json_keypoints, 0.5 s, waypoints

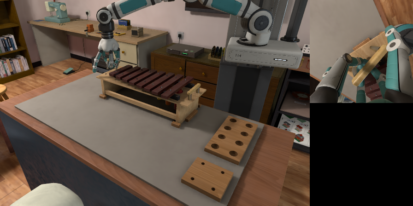R 327 -670 153, -1 0 -100, 22 97 0, 0, tips 0 -5 141, 90 -29 145, 6 4 143, -5 4 141, -89 -29 145. Base. Camera 1286 -54 571, -81 -31 -50, -36 93 0
{"arm": {"points": [328.0, -670.9, 272.9, 325.0, -680.2, 152.9, 329.4, -660.7, 153.0], "thumb": [0.0, -4.7, 141.0], "index": [89.8, -29.2, 145.3], "middle": [5.9, 4.1, 142.7], "ring": [-5.3, 4.5, 141.4], "little": [-88.9, -28.9, 145.1]}, "base": [0.0, 0.0, 0.000]}

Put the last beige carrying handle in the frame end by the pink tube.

{"arm": {"points": [327.5, -671.0, 274.0, 324.4, -682.5, 154.0, 329.7, -658.8, 154.0], "thumb": [0.0, -9.7, 146.5], "index": [112.8, -36.2, 129.3], "middle": [5.9, 8.1, 146.8], "ring": [-6.3, 8.5, 146.4], "little": [-112.9, -36.9, 129.1]}, "base": [-0.4, -0.8, -0.001]}
